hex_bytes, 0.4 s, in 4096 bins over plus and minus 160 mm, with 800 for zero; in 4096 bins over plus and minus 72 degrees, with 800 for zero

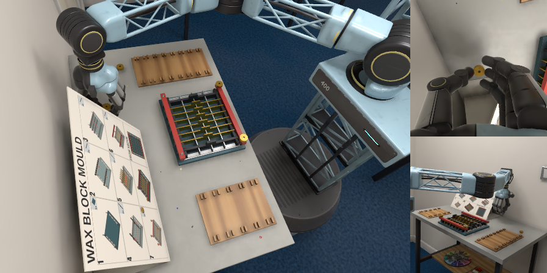R -232 728 525, 0 100 0, 100 0 6, 22, tips 0 -22 175, 30 15 177, 0 23 179, -30 14 177. Camera 1610, 10 86 51, 99 -11 0

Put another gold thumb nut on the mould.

965BEB75A800800800F3E8008237FF8007EF8008007DC7FC8007EE800
